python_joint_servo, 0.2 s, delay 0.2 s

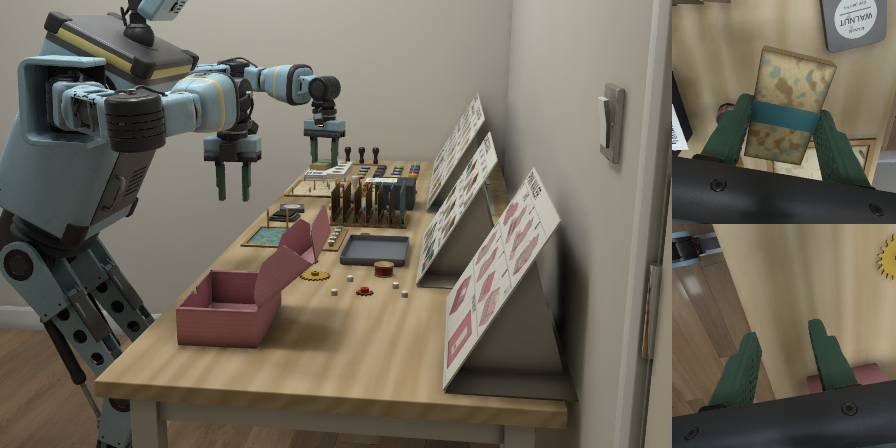R joints 114 52 -84 131 91 -95 -11, 380 -201 172, 0 -1 -100, 100 0 0, 40. L joints 115 76 -93 100 89 -86 -81, 463 467 131, 0 0 -100, -96 26 0, 49. Torso joints 412. Base. Camera 843 -1852 533, -14 96 -24, 99 15 0
right.servo_j([1.981, 0.903, -1.467, 2.281, 1.590, -1.649, -0.193])
right.gripper.move(0.040)
left.servo_j([2.009, 1.323, -1.626, 1.754, 1.558, -1.504, -1.408])
left.gripper.move(0.049)
torso.move(0.412)
base.move(0.000, 0.000, 0.000)

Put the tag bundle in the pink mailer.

left.servo_j([2.027, 1.273, -1.600, 2.011, 1.562, -1.546, -1.015])
left.gripper.move(0.044)
